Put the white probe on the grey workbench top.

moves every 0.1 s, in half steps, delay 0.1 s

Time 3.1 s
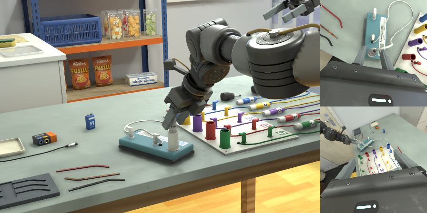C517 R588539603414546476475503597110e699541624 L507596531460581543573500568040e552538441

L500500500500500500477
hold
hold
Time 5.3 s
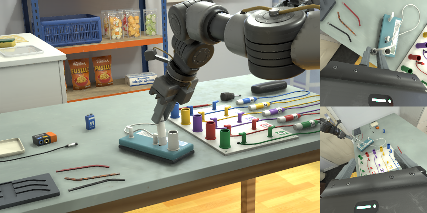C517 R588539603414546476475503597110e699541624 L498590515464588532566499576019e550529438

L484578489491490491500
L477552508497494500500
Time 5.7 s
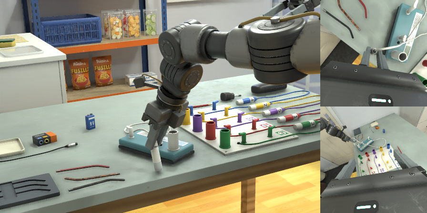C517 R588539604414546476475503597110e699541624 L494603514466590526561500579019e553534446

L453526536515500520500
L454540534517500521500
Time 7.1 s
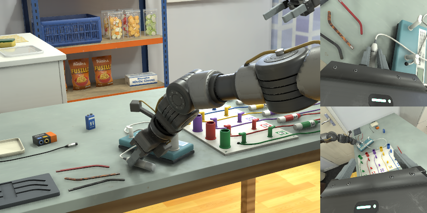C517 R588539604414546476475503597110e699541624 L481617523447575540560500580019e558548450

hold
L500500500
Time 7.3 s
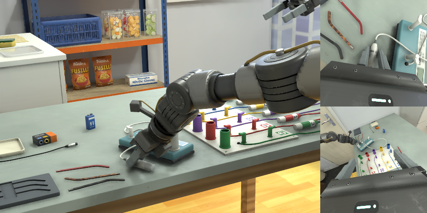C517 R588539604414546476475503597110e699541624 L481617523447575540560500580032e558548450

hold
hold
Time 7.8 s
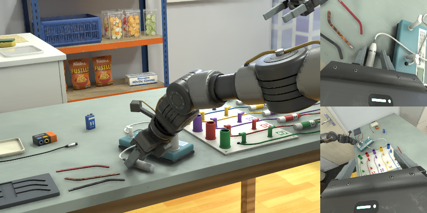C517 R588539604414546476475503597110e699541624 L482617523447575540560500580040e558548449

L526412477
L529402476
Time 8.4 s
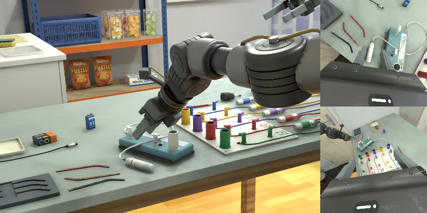C517 R588539603414546476475503597110e699541624 L488595518446574540560500580040e549539432

hold
hold
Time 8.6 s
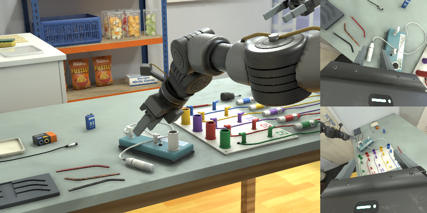C517 R588539604414546476475503597110e699541624 L488594518446574540560500580040e549539431

L502500501
hold
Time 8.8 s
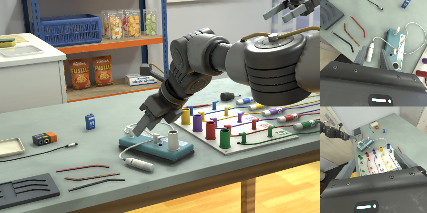C517 R588539604414546476475503597110e699541624 L488594518447574540560500580040e549539431

hold
hold
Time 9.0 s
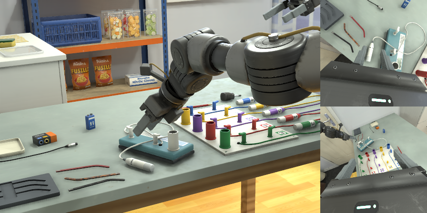C517 R588539604414546476475503597110e699541624 L489594518447574540560500580040e549539432

hold
hold
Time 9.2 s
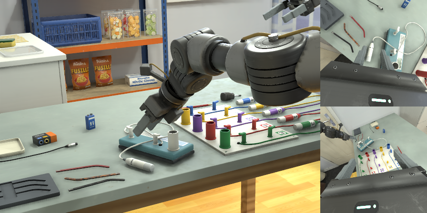C517 R588539604414546476475503597110e699541624 L488594518447574540560500580040e549539432

hold
hold
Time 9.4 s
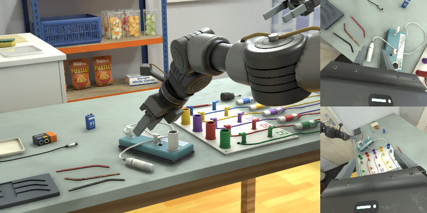C517 R588539604414546476475503597110e699541624 L489594518447574540560500580040e549539432

hold
hold
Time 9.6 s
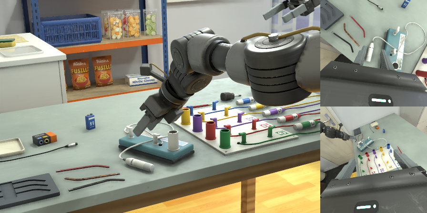C517 R588539604414546476475503597110e699541624 L489594518447574540560500580040e549539432

done
